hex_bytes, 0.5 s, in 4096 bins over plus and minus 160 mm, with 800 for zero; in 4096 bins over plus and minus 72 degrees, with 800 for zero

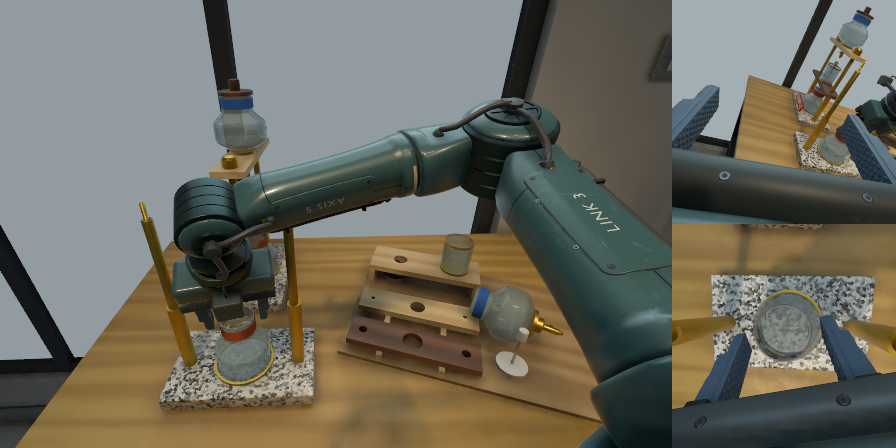R -143 339 351, -10 93 35, 96 0 28, 63. L -416 194 106, 8 7 99, 98 -16 -7, 110. Base. Head -28 29. Camera 463, 0 48 88, 100 0 0

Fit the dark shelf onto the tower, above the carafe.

6659BE45283B80474D4A4800800800800800800000800800800800800
